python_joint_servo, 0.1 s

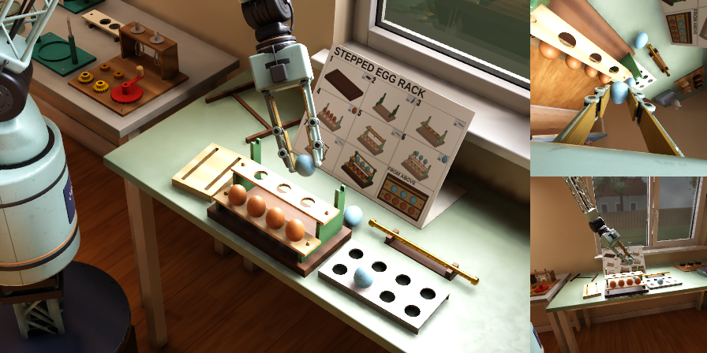R joints 6 27 124 -73 42 -16, 673 -288 216, 12 -65 -75, 93 -19 31, 42. Torso joints 56. Base. Camera 321 -1685 1390, 14 75 -65, 98 -18 1
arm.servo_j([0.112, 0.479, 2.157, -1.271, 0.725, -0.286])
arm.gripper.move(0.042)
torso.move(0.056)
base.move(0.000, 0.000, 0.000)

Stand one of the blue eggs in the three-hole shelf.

arm.servo_j([0.025, 0.489, 2.181, -1.196, 0.844, -0.400])
arm.gripper.move(0.040)
